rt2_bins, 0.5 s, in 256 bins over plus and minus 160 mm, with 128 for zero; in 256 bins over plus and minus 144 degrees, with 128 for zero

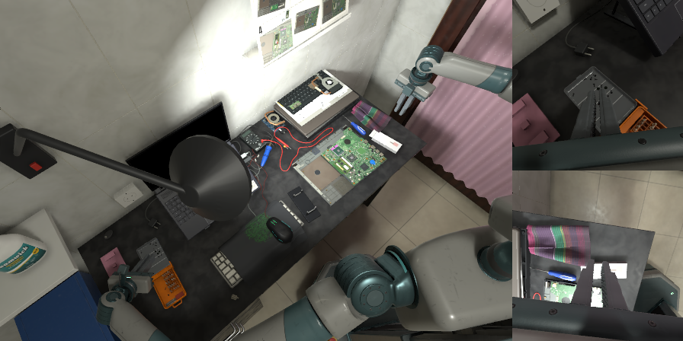R 699 -218 148, 0 0 -100, -88 -48 0, 13. L 330 859 39, 66 -16 -74, -22 -98 1, 8. Base. Camera 24 460 1131, 47 -4 -88, -19 -98 -5

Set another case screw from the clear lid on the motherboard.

0 128 128 128 128 128 128 228 128 128 120 128 127 128 238 128 128 128
